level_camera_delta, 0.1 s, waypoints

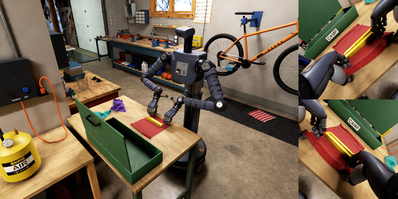R 23 900 1426, 0 100 -6, -58 -5 -82, 30, tips 15 24 124, 21 69 125, 4 69 125, -13 70 122, -27 71 109. L 142 900 1294, -6 100 1, 86 5 51, 29, tips 15 -25 125, 21 -69 126, 4 -69 126, -13 -70 122, -28 -71 109. Base. Camera 926, -1 46 89, 100 2 0

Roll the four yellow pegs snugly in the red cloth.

R501475499501500499509t500495500i500505500m500505500r500505500l500505500 L508477497501500499506t500503500i500497500m500497500r500496500l500496500 B500500500
